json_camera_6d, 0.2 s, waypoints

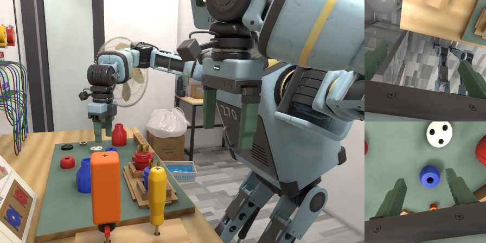R -273 50 910, -4 97 25, 20 -24 95, 62. L 74 17 451, -3 97 25, -37 -25 90, 110. Base. Camera 383, 5 -97 -25
{"right": {"position": [-0.273, 0.050, 0.910], "rotation": [-0.978, -0.092, 0.186, 0.203, -0.240, 0.949], "gripper": 0.062}, "left": {"position": [0.074, 0.017, 0.451], "rotation": [-0.930, 0.063, -0.362, -0.366, -0.249, 0.897], "gripper": 0.110}, "base": [0.000, 0.000, 0.000]}

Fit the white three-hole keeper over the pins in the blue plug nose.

{"right": {"position": [-0.306, 0.061, 0.950], "rotation": [-0.954, -0.115, 0.276, 0.296, -0.229, 0.927], "gripper": 0.062}, "left": {"position": [0.074, 0.017, 0.451], "rotation": [-0.930, 0.064, -0.361, -0.366, -0.249, 0.897], "gripper": 0.110}, "base": [0.000, 0.000, 0.000]}
